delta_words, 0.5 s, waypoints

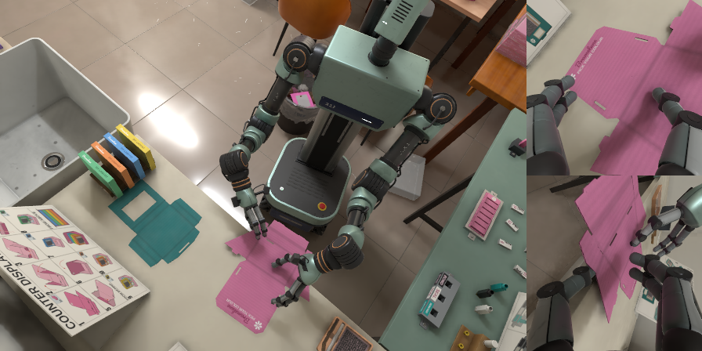R 108 1014 314, 37 49 -78, 21 -87 -45, 41, tips 0 -30 146, 12 28 146, -12 28 146. L 165 999 157, -70 67 -25, 1 36 93, 104, tips 0 61 145, 12 -60 147, -12 -60 147. Base. Camera 1039, 11 89 45, 99 -12 0

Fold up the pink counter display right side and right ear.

R right 7 up 30 near 22 tipaway 6 ccw 6 tipleft 3 close 12t500503499i500500500m500500500 L down 4 near 1 tipnear 1 open 2t500502500i500499500m500499500 B500500500
